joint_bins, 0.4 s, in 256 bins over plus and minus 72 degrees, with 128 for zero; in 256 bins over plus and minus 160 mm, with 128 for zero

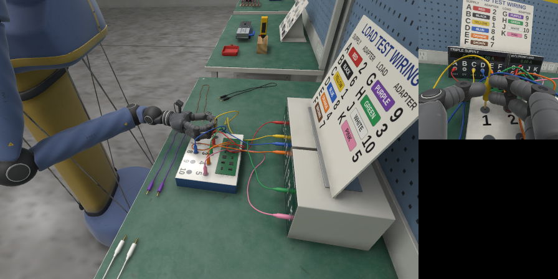R joints -9 24 -48 113 69 -8 91, 619 -223 895, 95 -31 -1, -31 -95 5, 3, tips 0 -15 159, 15 10 160, -15 11 160. Torso joints 849. Base. Camera 639 -906 1416, -5 76 -65, 100 2 -5

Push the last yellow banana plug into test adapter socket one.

127 128 129 127 126 129 129 1 128 128 128 128 128 128 128 128 128 128 128 128 128
